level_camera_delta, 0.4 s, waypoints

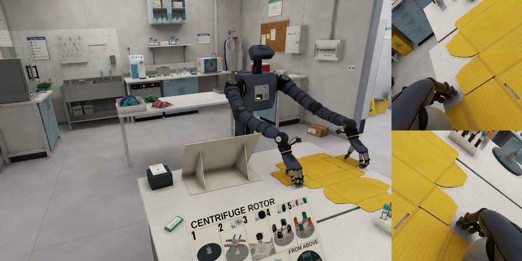R 496 706 1149, 3 99 11, 34 9 -94, 94, tips 14 -7 124, 21 101 125, 4 102 125, -13 102 122, -27 97 106. L 907 706 1298, -9 99 6, -34 -9 94, 94, tips 15 8 124, 21 -101 125, 4 -102 125, -12 -102 122, -28 -101 104. Base. Camera 726, -2 34 94, 100 5 0

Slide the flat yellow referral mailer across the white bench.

R494502519502500500499t500500500i500500500m500498501r500500500l499503498 L494502519502500501499t500500501i500500501m501503501r500500500l500500500 B500500500
